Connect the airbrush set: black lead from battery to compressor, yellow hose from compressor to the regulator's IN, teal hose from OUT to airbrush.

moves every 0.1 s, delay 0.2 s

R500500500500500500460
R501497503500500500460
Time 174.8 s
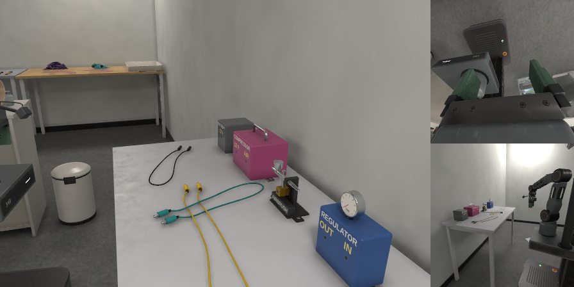C519 R353578459500600501516501401094e286506508

R502491507500500500460
R504489518
R507492531500499500460
R510498545500496500460
R513502554500493499460
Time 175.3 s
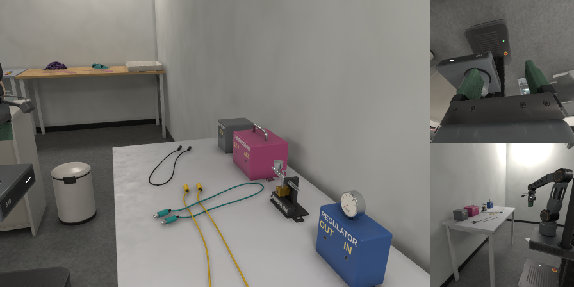C519 R354575464500600500516500401076e284507509

R515505560501489499466
R515506563501486499500
R515507564501483499500
R515507564502481498500
R512507564502480498500
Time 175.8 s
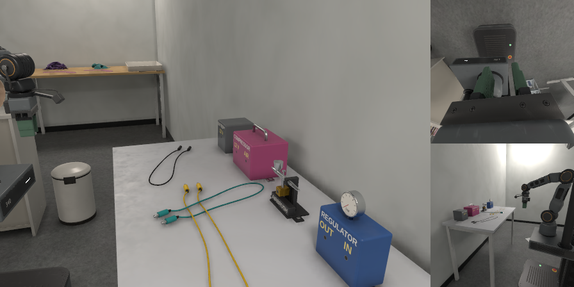C519 R360576494501600500533500406031e277508503

R507507564502480499500
R498507564502480499500
R489507564502480498500
R478508561502480498500
R471508558502480499500
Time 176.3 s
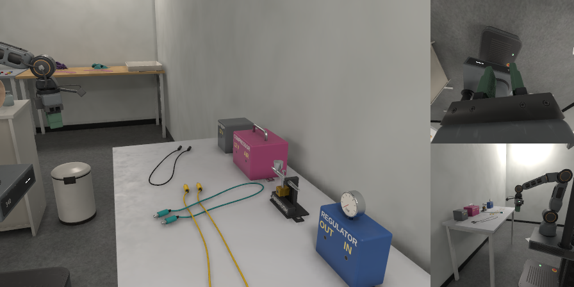C519 R362580526503600502563500422028e284506495

R467508556502480500500
R466507556502480500500
R465507556502480500500
R465507555503480499500
R464508555503480500500
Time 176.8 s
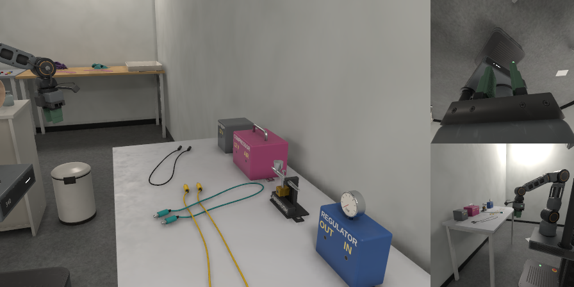C519 R346584556503600505586500449028e290506492

R464508555502480500500
R465508556502480500500
R465507555502480500500
R465507555502480500500
R464508556502480500500
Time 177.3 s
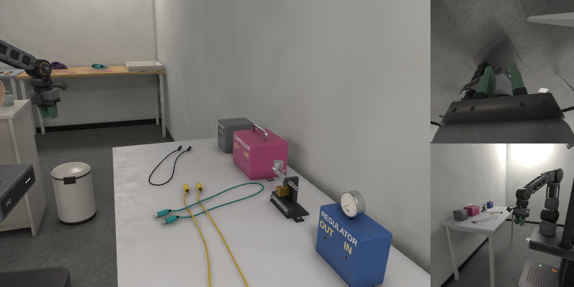C519 R329587581502600508598500479028e299505503

R464508556502480501500
R465508555502480501500
R465507555502481501500
R464508555502481501500
R465508555502483500500
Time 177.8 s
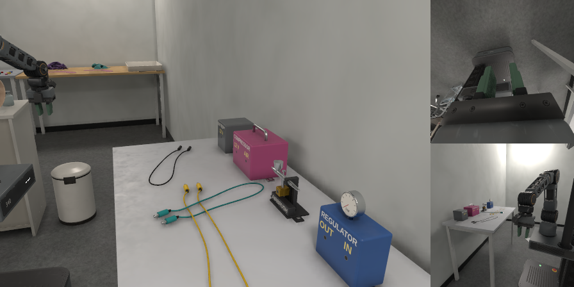C519 R308591611498599511599500517028e301509525

R467508553502487500500
R470506547502491500500
R475505539501495501500
R482504529501497501500
R489504520
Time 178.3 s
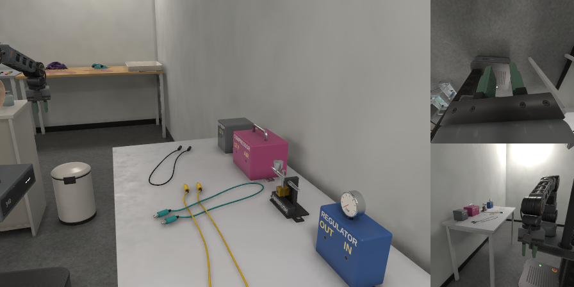C519 R292594635495599512592500538028e297521547

R494502510
hold
R500500501
hold
hold
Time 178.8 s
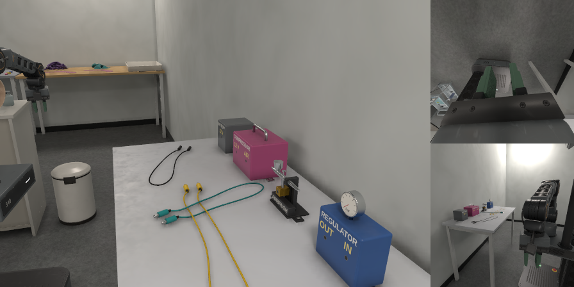C519 R286596644494599513591500541028e294528555

hold
R500499500
R500496500e500496500
R500490500e500490500
R500483500e500483500
R500477500e500479500
R500472499e500477499
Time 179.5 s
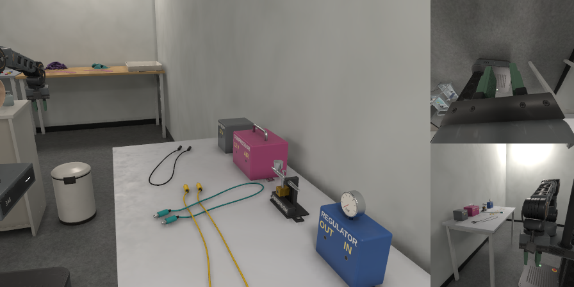C519 R286594644494599513591500541028e295526555

R500474499e500478499
R500477500e500479500
R500480500e500479501
R500479500e500479500
R500480500e500479500
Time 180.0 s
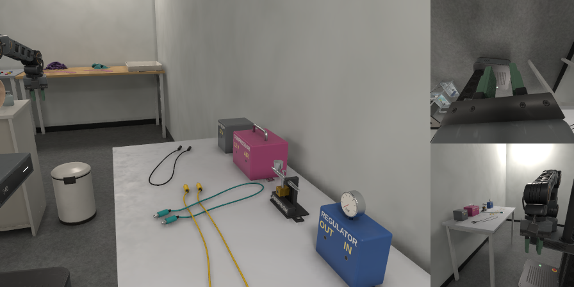C519 R286581644494599513591500541028e294515554

R500479500e500479500
R500479500e500479500
R500480500e500479500
R500479500e500479500
R500480500e500479500
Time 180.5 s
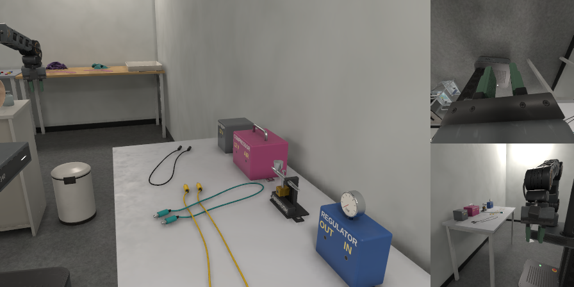C519 R286571644494599513591500541028e294504554

R500480500e500479500
R500484500e500479501
R500489500e500485501
R500496499
hold
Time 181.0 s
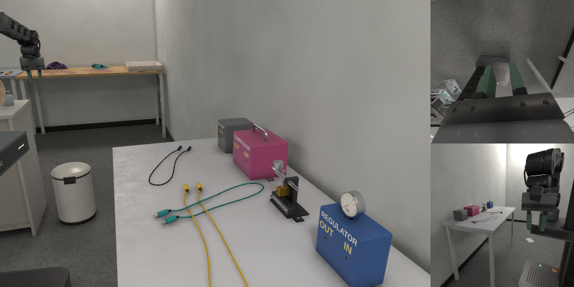C519 R286561644494599513591500541028e294493555

hold
hold
hold
B500500498
B502500491
B505500480
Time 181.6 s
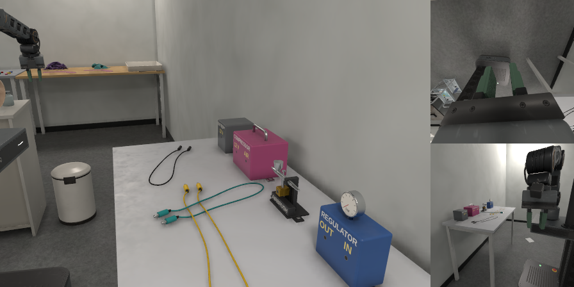C519 R286559644494599513591500541028e294491555

R502500500 B508500466
B510500454
B512499444
R501499500 B514499436
B516499429
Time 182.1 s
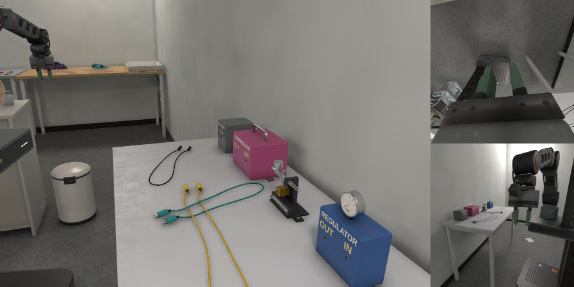C519 R301559643495599513594500533028e302491554

R502500499500501500500 B517499424
R501500499 B517499419
B518498418
B518498418
B518498422
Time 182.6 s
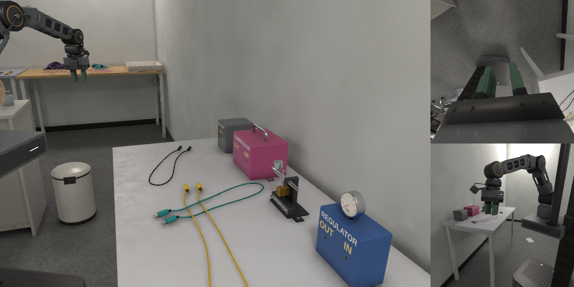C519 R346559634499599514600500507028e324491547

B516499428
B515499434
B513499441
B511499449
R499499500 B509499461
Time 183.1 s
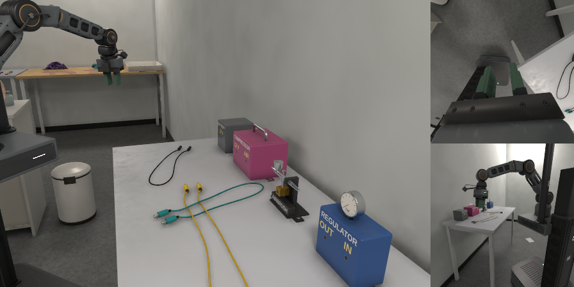C519 R390559612503599514598500480028e345491534

R498499501 B506499474
B503500486
R499500501500499500500 B503500496
B509500502
R500500500 B519500505
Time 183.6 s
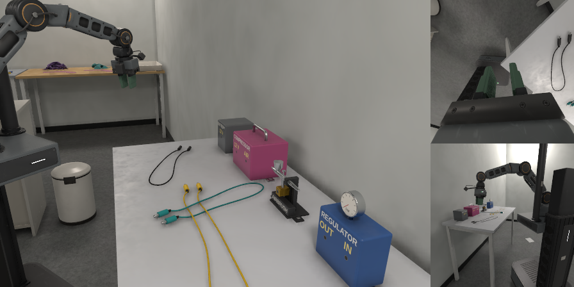C519 R408559597504599513594500467028e353491526

B530500508
B539500512
B548500515
B555501516
B562501517
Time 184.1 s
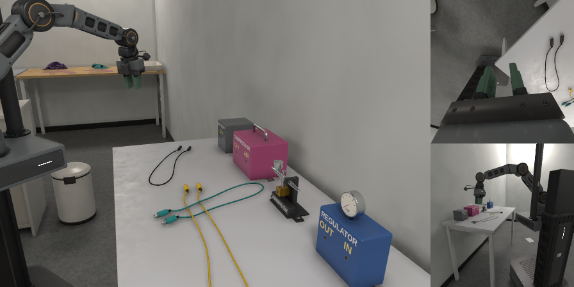C519 R414559594504599513595500469028e362491521

B566501518
B569501517
B571501519
B572501518
B571501518
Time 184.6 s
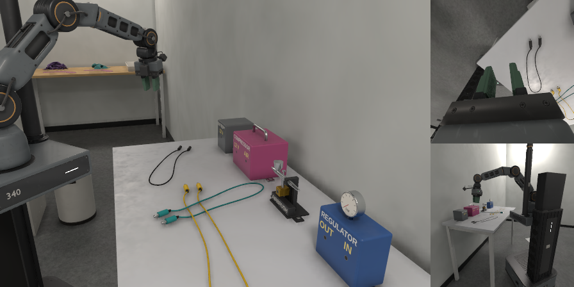C519 R436559582503599514597500475028e387491507

B568501517
B563501516
B556501514
B549501512
B541501510
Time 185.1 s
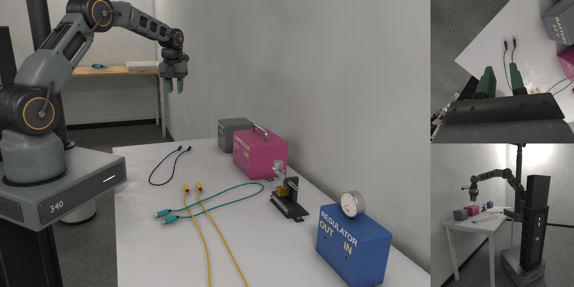C519 R461559571502599514598500481028e416491493

B532501508
B522501505
B512500501
hold
hold
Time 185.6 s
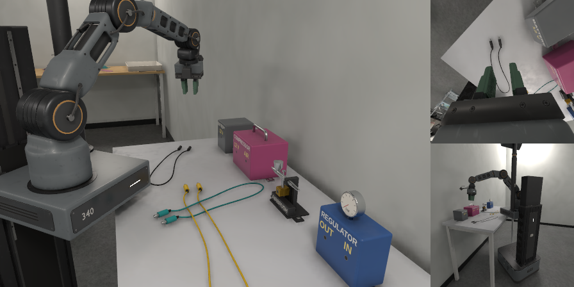C519 R474559566502599514599500485028e433491486

hold
hold
R499508500
R497518500
R494531501
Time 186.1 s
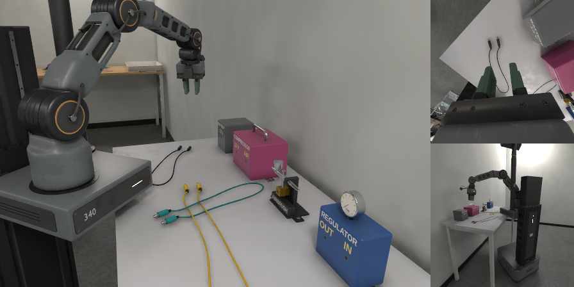C519 R475559565502599514599500485028e434491486

R492542501
R492554501
R492561502
R493561501500499500500
R495555501
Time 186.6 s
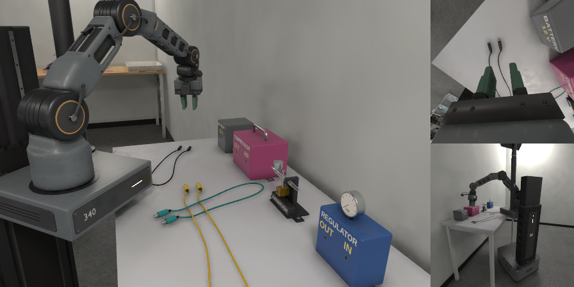C519 R472577565502599514599500484028e434495489

R497543500
R499532500
R499519500
R500510500
R500504500
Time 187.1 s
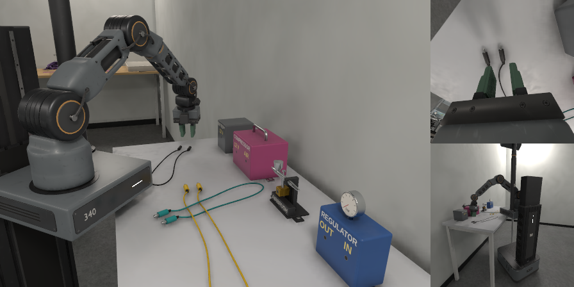C519 R470601566502599514599500485028e437505496

hold
hold
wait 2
R500507499
R500515499
R500522499
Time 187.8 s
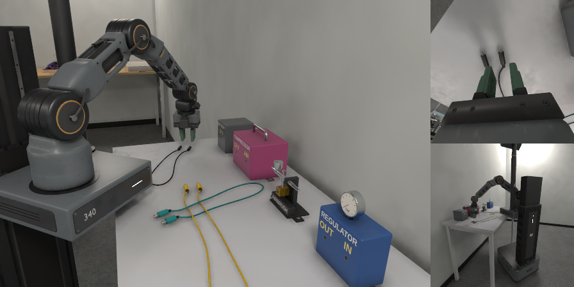C519 R470605566502599514599500485028e438506497

R501524500
R500520500
R500512500500500500471
R500505500
hold
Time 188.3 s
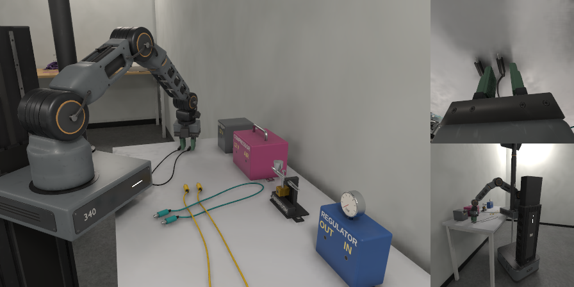C519 R470615566502599514599500485028e439512500

hold
hold
hold
R500498500
R500492500
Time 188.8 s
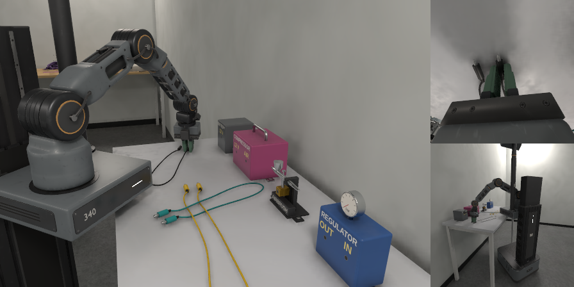C519 R470617566502599514599500485011e439513500

R500484499500501500500
R501476499500509500500
R503471500500520500500
R506470500500532500500
R509474499500540500500
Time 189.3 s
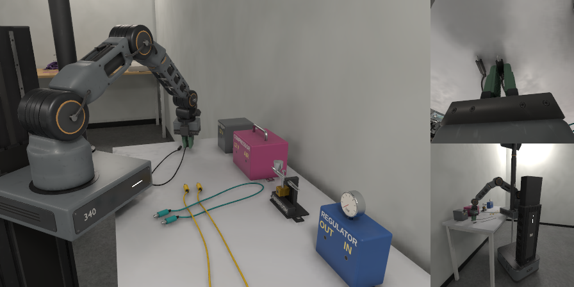C519 R470611565503599514598500480011e438509499

R514485499500541500500
R518496499500539500500
R523503500500540500500
R526506502500541499500
R525508503500529499500
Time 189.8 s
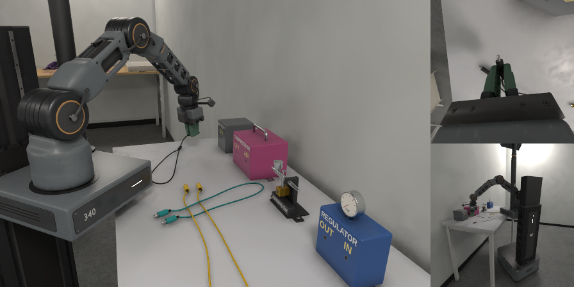C519 R476601565510599509566500425010e438506497

R521508503500514500500
R514505502501504500500
R508502502
R504500501
hold
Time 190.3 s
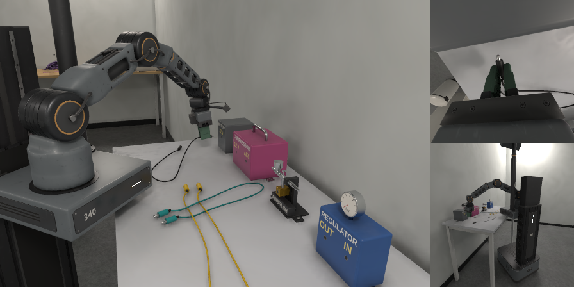C519 R487604567513599504530500405010e443515500

hold
hold
R505501498
R511501495
R513501496
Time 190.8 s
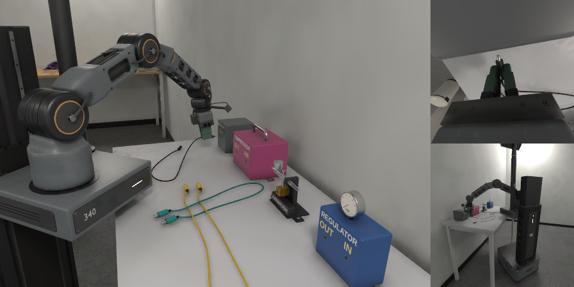C519 R488604567513599504530500405010e443516500

R512500499
R511500501
R510500502
R509500502
R510500503
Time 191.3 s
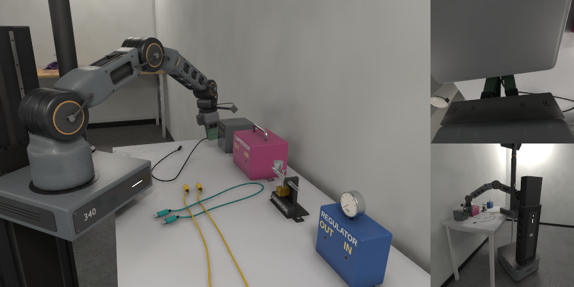C519 R494605566513599504530500405010e446518499

hold
R508500502
R506500501
hold
hold
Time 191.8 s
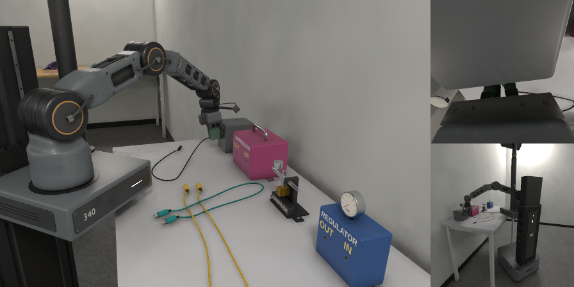C519 R496605567512599504530500405010e447521500

R508500502
R510500503
R510500502
R509500502
R505500501
R501500500
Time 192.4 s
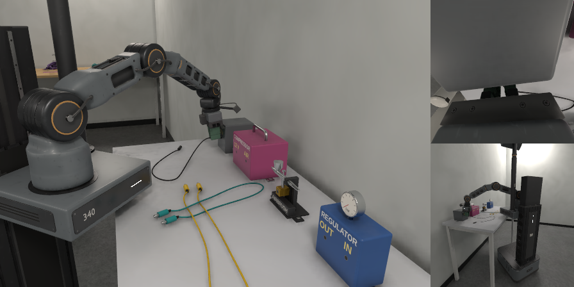C519 R496605567512599504530500405010e448523500

R499500499
R497500498
R497500498
hold
R497500498
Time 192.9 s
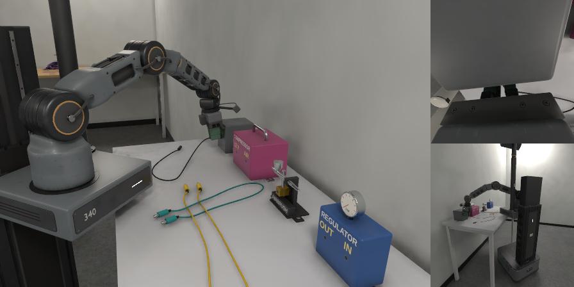C519 R496605567513599505530501405010e447520499

hold
R497500499499501500510
R497500499499501500507
hold
hold
R498498499500500501511
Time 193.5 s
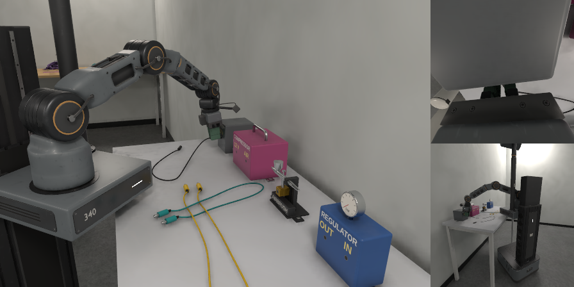C519 R496605567514599504530500405013e447520499

R495494498
R489489496
R478483495
R470481494500498500500
R465482494500489500500
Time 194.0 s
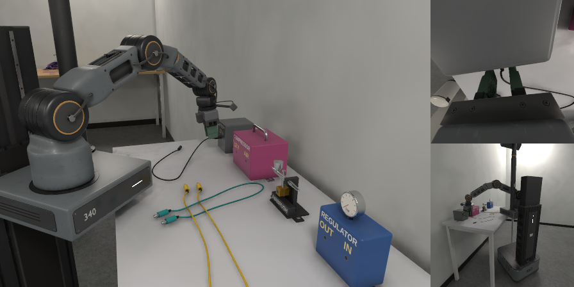C519 R492602566513599504530500405028e446517499

R463488495500478500500
R464494497499466500500
R465498499499458500500
R466500499499454500500
R466502499500454500500
